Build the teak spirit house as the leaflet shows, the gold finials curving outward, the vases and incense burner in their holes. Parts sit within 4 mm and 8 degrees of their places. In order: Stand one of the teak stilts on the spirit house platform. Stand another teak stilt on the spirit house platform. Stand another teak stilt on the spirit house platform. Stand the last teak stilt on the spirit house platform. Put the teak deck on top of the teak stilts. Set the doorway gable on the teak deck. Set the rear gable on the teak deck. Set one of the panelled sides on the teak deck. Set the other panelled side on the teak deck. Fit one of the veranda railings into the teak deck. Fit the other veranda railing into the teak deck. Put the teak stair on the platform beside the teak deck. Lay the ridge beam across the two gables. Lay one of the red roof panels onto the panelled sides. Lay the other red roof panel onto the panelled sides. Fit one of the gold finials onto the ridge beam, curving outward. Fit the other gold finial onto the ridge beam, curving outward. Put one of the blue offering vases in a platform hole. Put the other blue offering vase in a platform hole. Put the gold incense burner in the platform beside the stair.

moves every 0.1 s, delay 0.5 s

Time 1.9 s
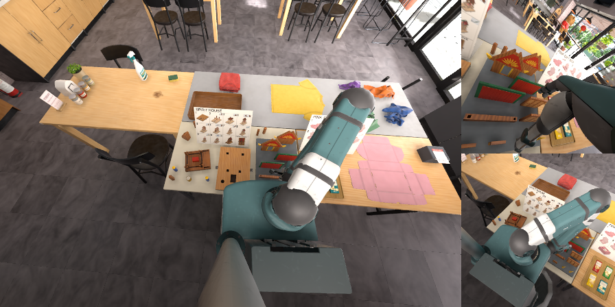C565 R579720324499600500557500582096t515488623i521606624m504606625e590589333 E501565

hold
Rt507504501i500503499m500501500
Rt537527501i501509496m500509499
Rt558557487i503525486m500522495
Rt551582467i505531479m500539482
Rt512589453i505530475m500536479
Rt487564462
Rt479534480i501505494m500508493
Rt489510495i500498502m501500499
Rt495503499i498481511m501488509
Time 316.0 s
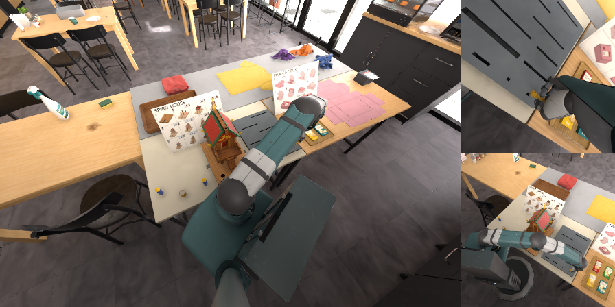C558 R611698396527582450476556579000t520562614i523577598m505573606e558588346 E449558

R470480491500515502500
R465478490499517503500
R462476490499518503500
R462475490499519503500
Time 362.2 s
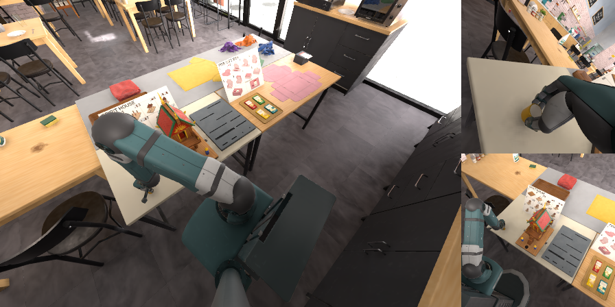C558 R384707321500600500405500531027t515523625i521565626m504565625e435568309 E449558

hold
hold
R504498503
R510496507500502500500
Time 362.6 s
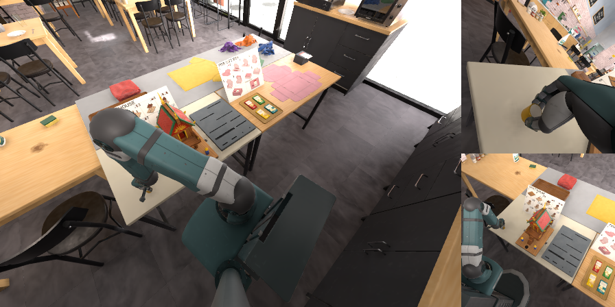C558 R384705321500600500405501531027t515523625i521565626m504565625e435567308 E449558

R519492513500505500500
R528489519500507500500
R536486524500509500500
R541484527500510500500
R543484529500512500500
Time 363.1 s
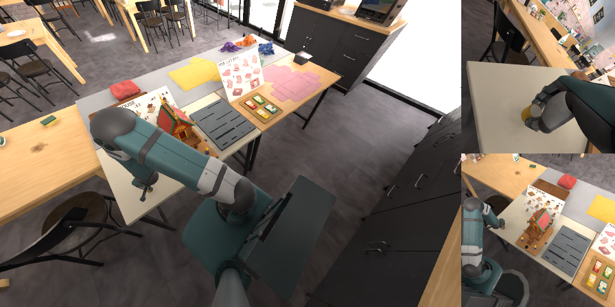C558 R386704322501600500405501532027t515523625i521565626m504565625e436566309 E449558

R543484530500513500500
R543484530500513500500t502515497m500496499
R545483530500513500500
R545484531500514500500
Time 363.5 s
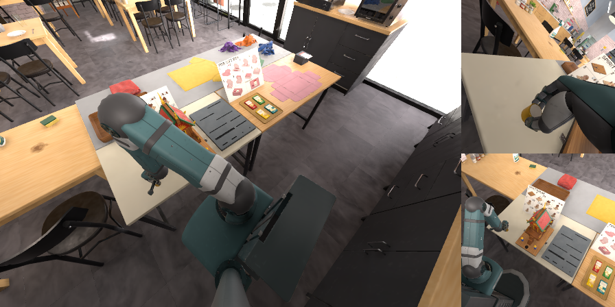C558 R400698332500600500410500544027t515523625i521565626m504565625e444559315 E449558

R545485532500515500500
R546488532500515500500
R546492532500515500500
R543501530500515500500
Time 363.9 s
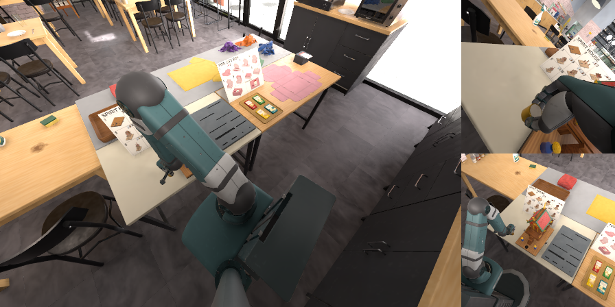C558 R419691344499600499421500561027t515523625i521565626m504565625e456551321 E449558

R539510527500513500500
R530521520500510499500
R521528514500506499500
R512527508501503500500
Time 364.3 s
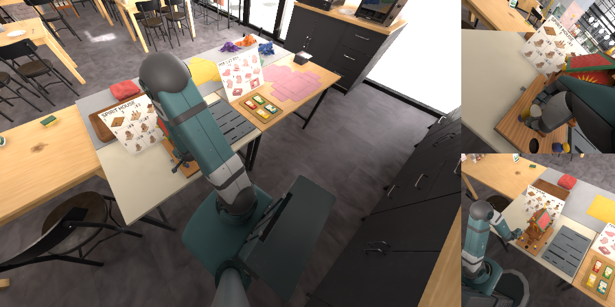C558 R437686357498600499437499577027t515523625i521565626m504565625e469546326 E449558

R506520504501502500500
R503512501
R501506501
hold
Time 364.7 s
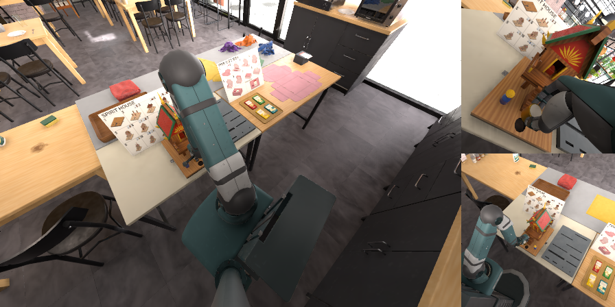C558 R449694365498600499449500586027t515523625i521565626m504565625e471553337 E449558

hold
hold
hold
hold
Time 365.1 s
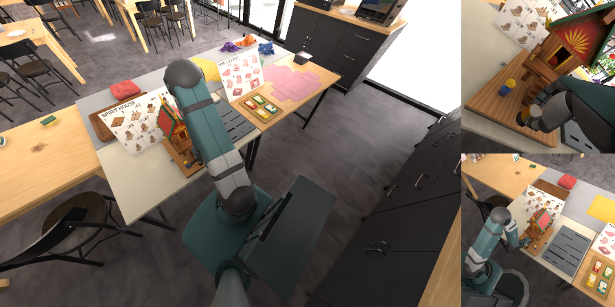C558 R451700366498600500451499587027t515523625i521565626m504565625e470559343 E449558

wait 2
R501504498504500502500
R502508496509500505500
R502509496511500506500
R502509496510500506500
R501508497506500504500
R500507499
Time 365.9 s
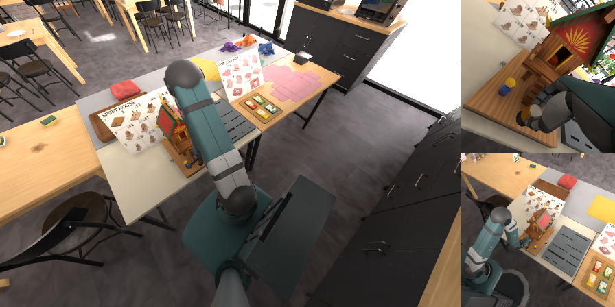C557 R451701366497600502450497587027t515523625i521565626m504565625e469561344 E449558

R501505499
R502502498
R502500498499500499500
R501501499497500498500
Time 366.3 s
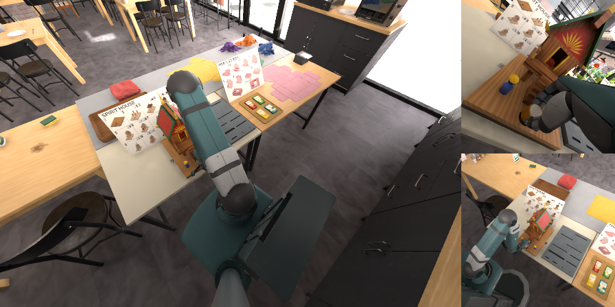C558 R452704365489598515451481585027t515523625i521565626m504565625e465572350 E449558

R499501501493500496500
R498502503489500494500
R498502504490500494500
R498502503492500495500
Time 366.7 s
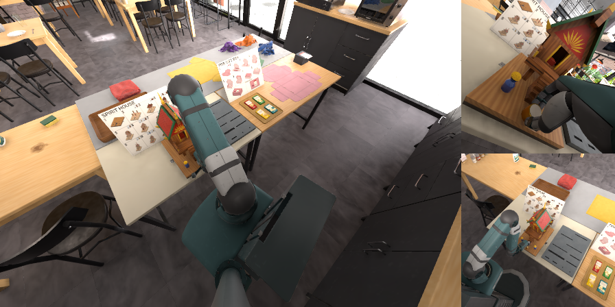C558 R452706365489598515451481585027t515523625i521565626m504565625e465573351 E449558

hold
hold
hold
R500502500
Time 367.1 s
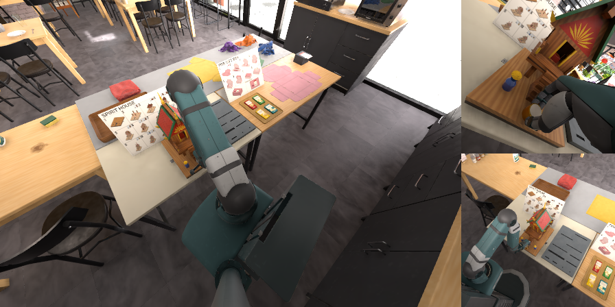C558 R451707366496600503450495587027t516524625i521565626m504565626e467568348 E449558

R500504500
R500505500
R500505500
R500503500
hold
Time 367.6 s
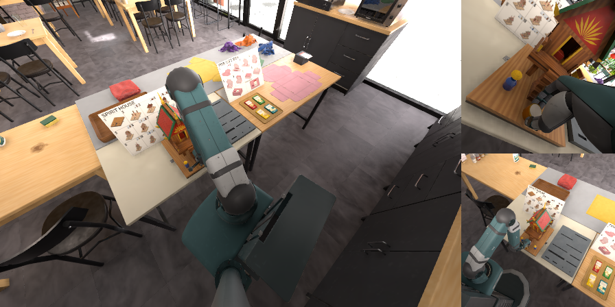C558 R451707366499600500450500587027t516524625i521565626m504565626e467567347 E449558

hold
Rt501507499i500495499m500498500
Rt500501500i500500501m500501500
Rt500498500i500502500m500502500
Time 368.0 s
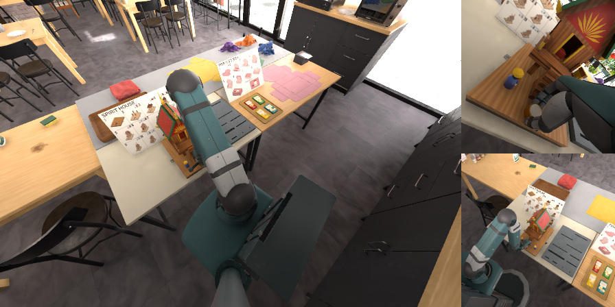C558 R451709366498600500450499587027t516524625i521565626m504565625e466569348 E449558

R499502500t500496500i500504500m500504500
R499502500499500500500i500503499
hold
Rt500501500m500504501
hold
Rm500505501
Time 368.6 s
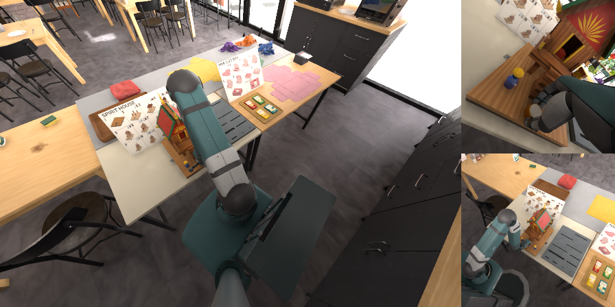C557 R451709366498600500450499587031t516521625i522568626m504566625e466569349 E449558

Rm500506501
hold
Rm500506501
hold
R499499501m500506501
R499495501
R499488502
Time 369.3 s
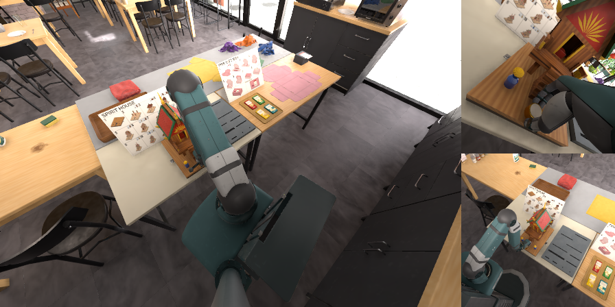C557 R451709366498600500450499587033t516521625i522570626m504568625e466569349 E449558

R499478502501499499500m500504501
R500468507503498499500m500502501
R501460514505497498500t500501500i500502500m500498500
R502456521507496497500t500502500i500501500m500496500
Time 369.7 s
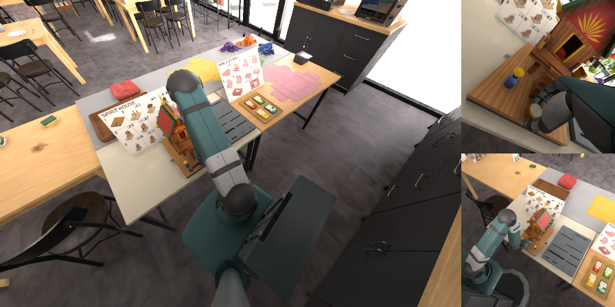C558 R451708366499600499450500587034t516521625i522570626m504571625e467568348 E449558

R504455525508496497500m500496499
R506453525508497497500
R508452523508498497500
R511451519507498497500
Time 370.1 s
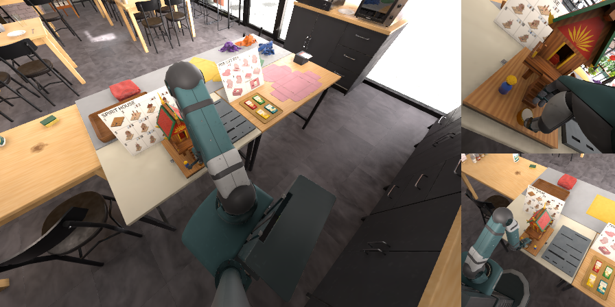C558 R451697368500600503449498586036t516521625i522570626m504574626e472555340 E449558

R514450515507498496500t499501500
R515452511507498496500
R515456509506499497500
R513463507505500497500
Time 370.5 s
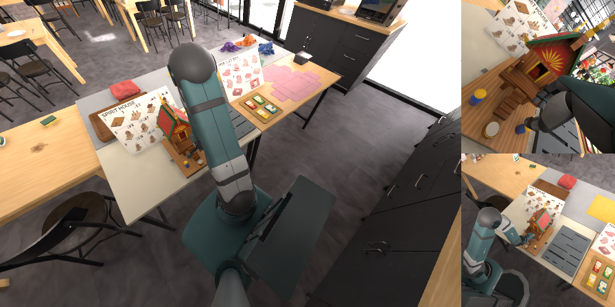C558 R453677379503599514444490582033t516523625i522571626m504570625e483541327 E449558

R510474504504500498500
R507484502
R504492502501500499500
R502496502
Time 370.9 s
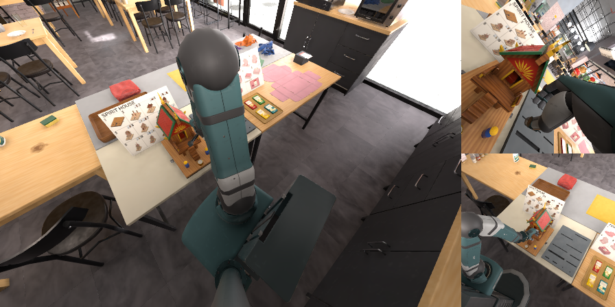C557 R459653386508596526441484579032t515523625i522571626m504570625e494532309 E449558

hold
hold
hold
R500500500
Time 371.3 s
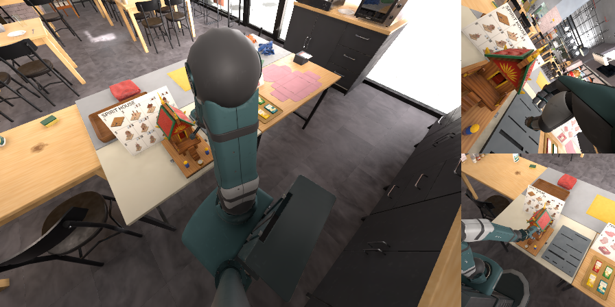C557 R462645387510595530440482578032t515524625i522571626m504570625e497529301 E449558

hold
hold
hold
hold
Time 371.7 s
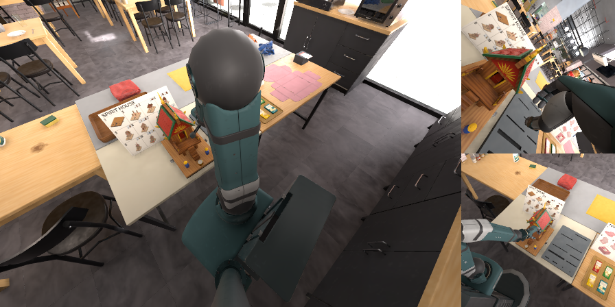C558 R463645388510595530440482578032t515524625i522571626m504570625e498529301 E449558

hold
hold
hold
hold
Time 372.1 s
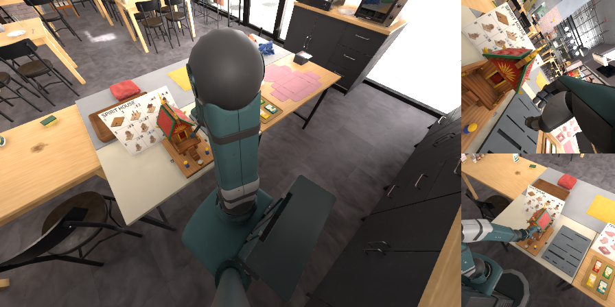C558 R463645388510595530440482578032t515524625i522571626m504570625e498529301 E449558

hold
hold
hold
hold
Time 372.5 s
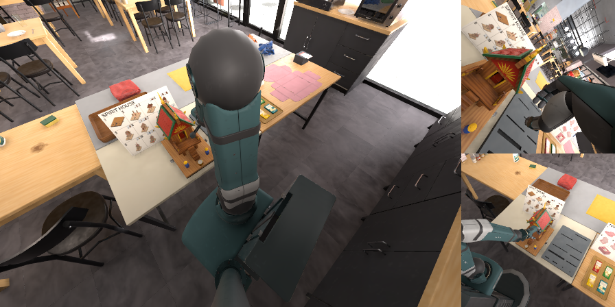C558 R463645387510595530440482578032t515524625i522571626m504570625e498529301 E449558

done
